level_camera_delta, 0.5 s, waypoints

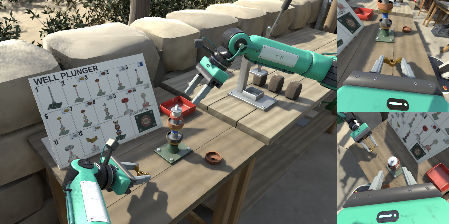R 100 427 770, -54 83 -16, -28 0 96, 56. L -53 602 598, 64 48 61, 66 6 -75, 50. Camera 654, 3 54 84, 100 -5 0

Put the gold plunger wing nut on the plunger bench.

R500500500 L503532502504497487487
